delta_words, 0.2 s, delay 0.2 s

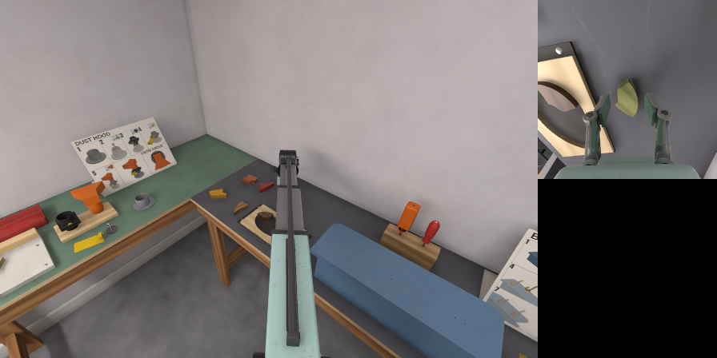R 79 771 881, 0 100 0, 75 0 66, 55. Base. Camera 822, 0 60 80, 100 0 0

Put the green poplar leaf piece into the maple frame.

R down 22 B500500500
